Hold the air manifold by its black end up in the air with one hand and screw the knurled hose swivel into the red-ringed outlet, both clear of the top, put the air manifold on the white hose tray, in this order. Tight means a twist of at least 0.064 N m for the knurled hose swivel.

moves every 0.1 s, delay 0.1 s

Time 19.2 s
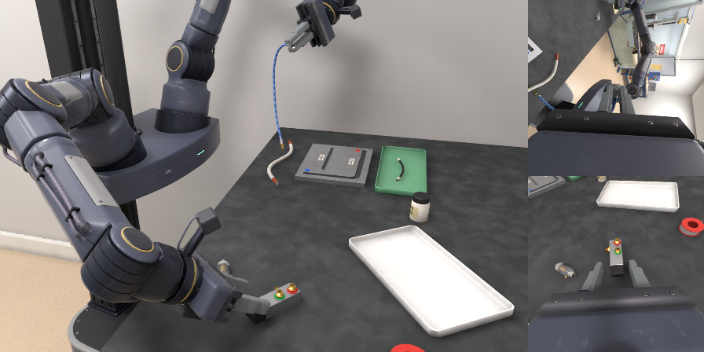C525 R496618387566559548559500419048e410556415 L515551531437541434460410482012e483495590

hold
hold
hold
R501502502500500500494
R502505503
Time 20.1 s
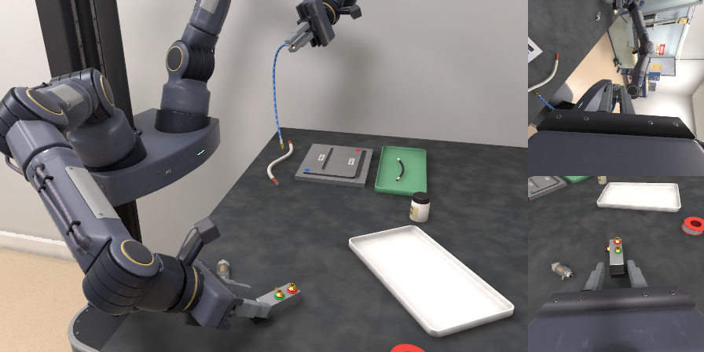C525 R497622388566557548559500419042e411560415 L515551531437541434460410482012e483495590

R500508502
R500505501
hold
hold
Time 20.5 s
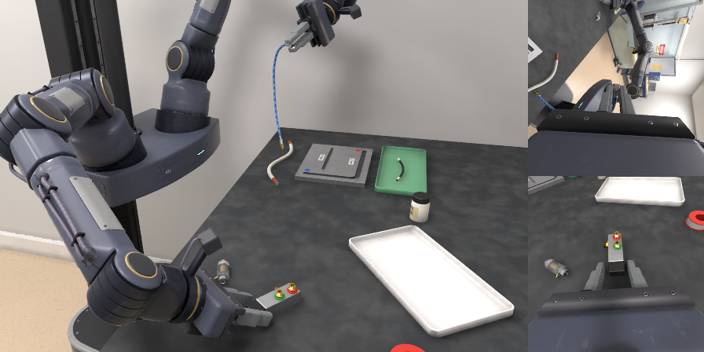C525 R498625388566557548559500419042e412561415 L515551531437541434460410482012e483495590

hold
R499499501500500500460
R499499501500500500460
R500499501500500500460
hold
R500499502500500500462
hold
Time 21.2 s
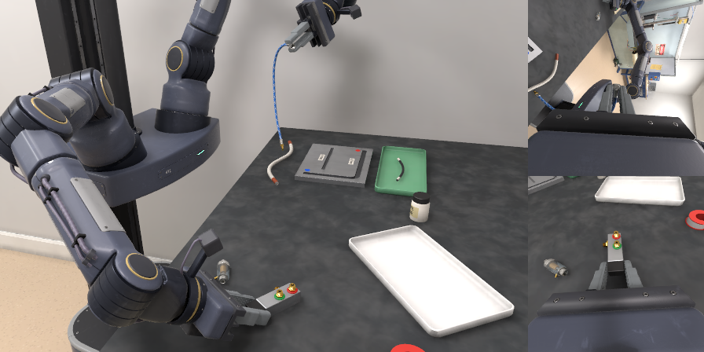C525 R498625388566557548559500419028e412561415 L515551531437541434460410482012e483495590

R499499501
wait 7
R499493501 L500499501
R500486501 L502500500
R501474502499500499500 L504500499
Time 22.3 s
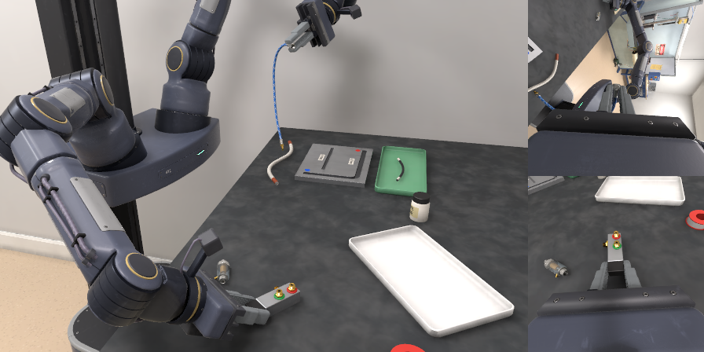C525 R497624388566558548559500419027e411560415 L515551531437541434460410482012e483495590

R503464505e493480503 L506500498
R509461510497500499500 L507500498
R516466517494500498500 L508500497
R525472526491501496500 L508500496
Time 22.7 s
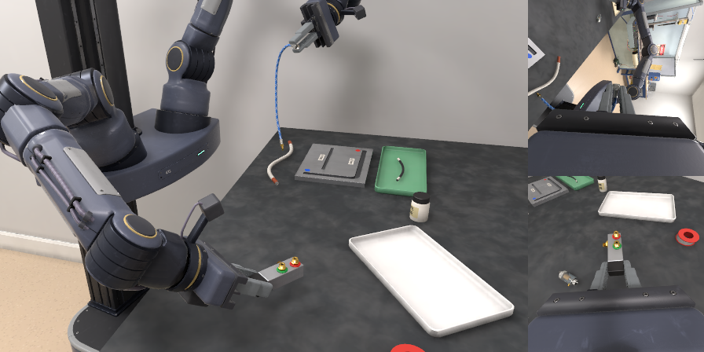C525 R500612390567558546558498419027e409552416 L518551529437541434460410482012e485496589

R531477533488501495500 L509500496501499499500
R532481537487501495500 L509500497
R532482540487501494500 L509500497
R529483541486501494500 L509500497
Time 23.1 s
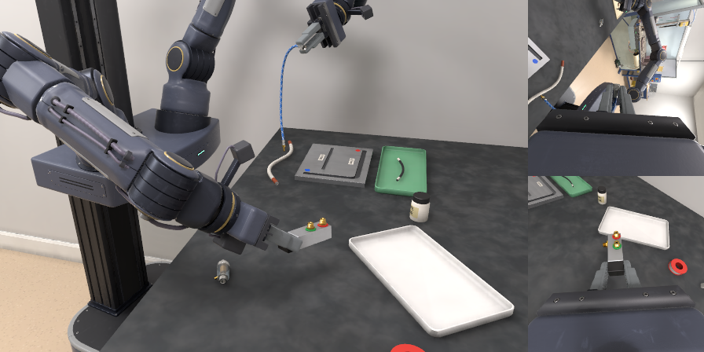C525 R514601405572561534556478420027e409534422 L522552527438543434459411481012e489498585

R527482542486501494500 L508500496499500500500
R525481543486501493500e504479513 L508500496
R522481544486502492500e505481513 L508500497499499500500
R519481546486502491500 L508500497
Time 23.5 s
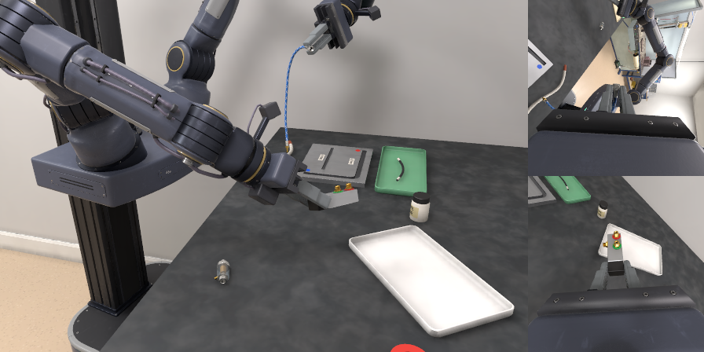C525 R526594423578560519551456426027e411524429 L526552525438542434459411481012e492500583

R517480546485501491500 L507499497
R515480546485501490500 L505499496
R512479548485501489500 L503500496
R508479546486502489500 L502500497
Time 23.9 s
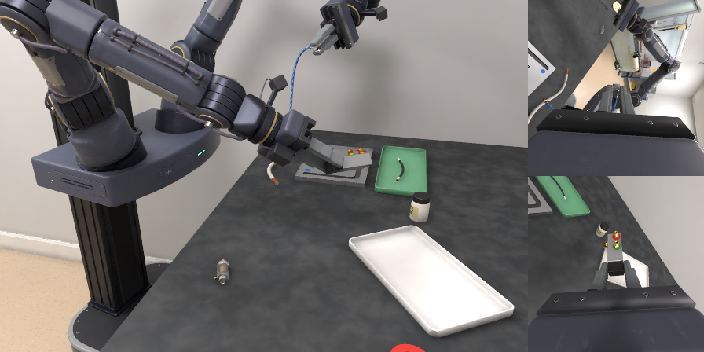C525 R533586444586550504542434438027e416514438 L530552523438542433460410481012e494502582

R506478545486502489500 L501499497
R503478544486502488500 L501499497
R500478544486501487500 L501499497
R497478542486501486500e519492519 L501499496
